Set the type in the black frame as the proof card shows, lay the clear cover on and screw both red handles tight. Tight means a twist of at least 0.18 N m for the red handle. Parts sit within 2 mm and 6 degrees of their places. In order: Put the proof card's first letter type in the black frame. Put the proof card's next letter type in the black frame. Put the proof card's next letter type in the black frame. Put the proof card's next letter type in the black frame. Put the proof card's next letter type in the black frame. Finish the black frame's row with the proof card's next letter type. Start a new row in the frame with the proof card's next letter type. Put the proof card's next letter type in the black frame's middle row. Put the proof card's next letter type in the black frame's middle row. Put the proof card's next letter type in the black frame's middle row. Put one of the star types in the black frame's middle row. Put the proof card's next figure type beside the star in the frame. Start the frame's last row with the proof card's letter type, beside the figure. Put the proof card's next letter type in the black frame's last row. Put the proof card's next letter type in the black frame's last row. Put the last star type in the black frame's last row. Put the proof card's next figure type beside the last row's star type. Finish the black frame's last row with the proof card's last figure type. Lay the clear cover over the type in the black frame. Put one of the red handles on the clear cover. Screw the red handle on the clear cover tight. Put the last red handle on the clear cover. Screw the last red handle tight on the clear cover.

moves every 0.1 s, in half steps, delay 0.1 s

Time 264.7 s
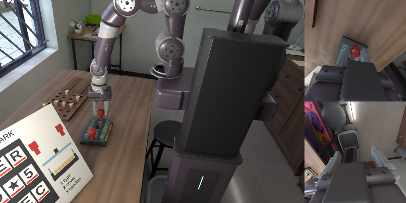C532 R614596506500600501600500491094e614485463 L452647448500600500596500528037e479526450

L502498500500388498500
L502498500500388498500
L500498500500388500500e502500502
L500498500500390500500
L502498498500390500500
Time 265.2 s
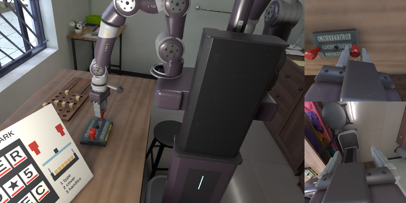C532 R614596506500600501600500491094e614485462 L452647449500600500512500599037e479526450

Re500498500 L502498498500388498500e502502500
L502500500500388498500
L502500500500388500500
L502498500500388500500
Re500498500 L500498500500390500500e504500501
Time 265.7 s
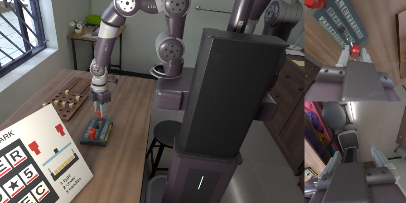C532 R614596506500600501600500491094e614485463 L452647448500600500426500567037e479526450

L500498500500390500500
L502498500500388500500
L502500500500388500500
Re500498500 L500498500500388500500e502502500
L502498500500388500500
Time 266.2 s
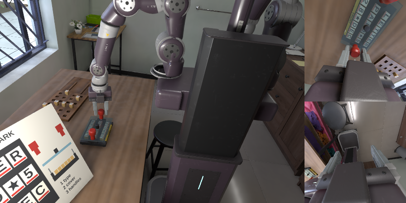C532 R614596506500600501600500491094e614485463 L452647449500600500409500458037e479526450

L502498500500390500500
L502498500500404500500
L500498500498444500500
hold
hold
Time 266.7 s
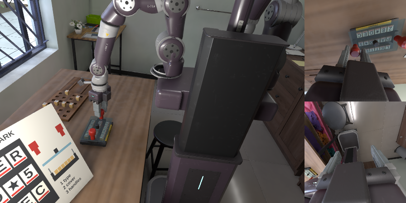C532 R614596506500600501600500491094e614485463 L452647449500600500455500411037e478525450

hold
L502498498502500500486
hold
hold
hold
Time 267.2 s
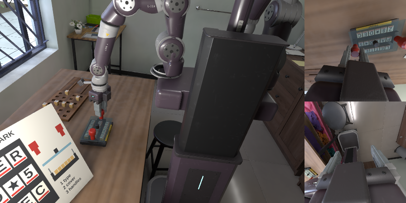C532 R614596506500600501600500491094e614485463 L452646449500600500455500411029e478525450

L502500500500508500493
L502500500500534500504
Re500498500 L502500500500562500500e506504501
L500500500500586500500
L500500498500602500500
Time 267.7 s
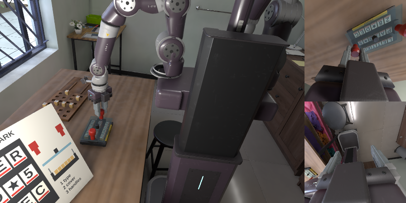C532 R614596506500600501600500491094e614485463 L452647449500600500428500430029e479526450

L500500498500608500500
L500500498500608500500
L500500498500610500500
L500500498502610500500
L500500500502610500500
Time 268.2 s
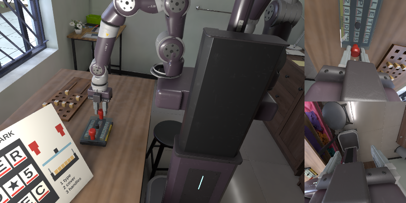C532 R614596506500600501600500491094e614485463 L452647449501600500403501526029e479525450

Re500498500 L500500500500608500500e506504499
L500500500502610502500
L500500500502610502500
L500500500500610500500
L500500500500608500500
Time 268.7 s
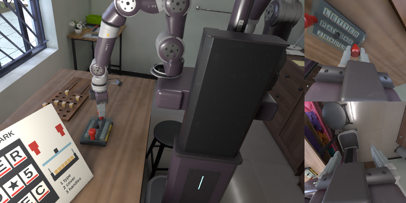C532 R614596506500600501600500491094e614485463 L452647449501600500484500599029e479526450

L500500500502608500500
L500500500502610500500
L500500500502610500500
L500500500502610500500
L500500500502610500500
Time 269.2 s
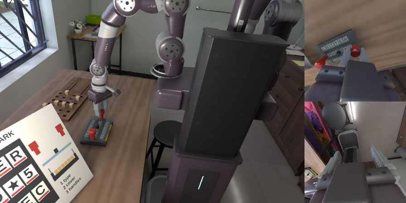C532 R614596506500600501600500491094e614485463 L452647448500600500570500572029e479526450

L500500500502610500500e504502499
L500500500502608500500
L500500500502608500500
L500500500502610500500
L500500500502606500500
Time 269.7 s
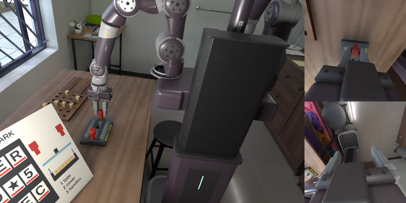C532 R614596506500600501600500491094e614485462 L452647448500600500597500476029e479526450

L500500500500590500500
L502500500500566500500
L502500500500534500500
hold
hold
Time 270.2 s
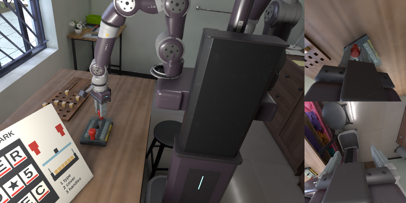C532 R614596506500600501600500491094e614485463 L452647448500600500566500425029e479526450

L502500500500500500510
L502500500500500500508
hold
L500498500500466500500
L500498500500420500500
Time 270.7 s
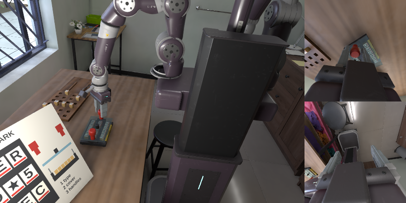C532 R614596506500600501600500491094e614485463 L452647449501600500573499432037e479526450

Re500498500 L502498500500394500500e506502499
L502498500500390500500
L500498500500390500500
L502500498500388500500
L502498498500388500500
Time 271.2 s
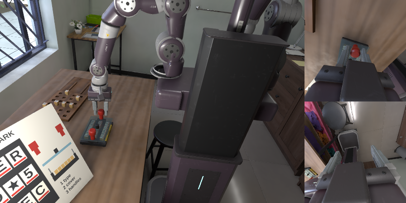C532 R614596506500600501600500491094e614485463 L452647449500600500599500517037e479526450

Re500498500 L500498500500388500500e504502501
L500498500500388500500
L502498500500388498500
L504500501500390498500
L502500500500390500500
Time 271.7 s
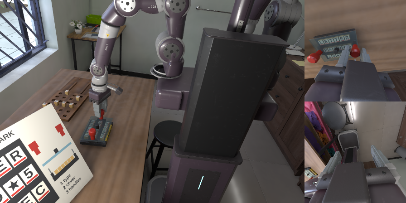C532 R614596506500600501600500491094e614485463 L452647448500600500533500595037e479526450

Re500498500 L500498500500388500500e504502501
L500498500500388500500
L502498500500388500500
L502498500500388500500
L500498500500390500500
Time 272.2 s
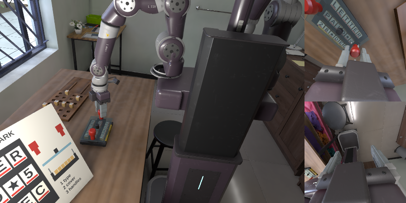C532 R614596506500600501600500491094e614485463 L452647449500600500433500574037e479526450

Re500498500 L500498500500390500500e504502501
L502498498500388500500
L502498500500388500500
L502500500500388500500
L500498500500388500500
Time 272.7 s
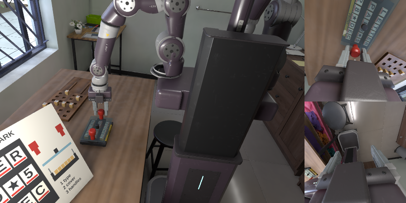C532 R614596506500600501600500491094e614485463 L452647449500600500402500478037e479526450

L500498500500388500500e502500498
L502500500500390500500
L502498500500422500500
L502498498500468500500
hold
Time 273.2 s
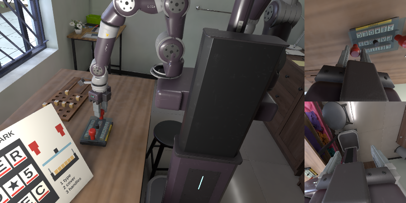C532 R614596506500600501600500491094e614485463 L452647448500600500455500411037e478526450

hold
L502498500500500500486
hold
L500498500
hold
L500498500500502500493
L500498500500520500504
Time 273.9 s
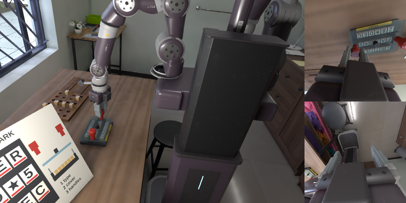C532 R614596506500600501600500491094e614485463 L452647448500600500455500411029e478526450

L500498500500546500500
L500498500500574500500
L500498500500596500500
L500498500500606500500
L500498500500610500500
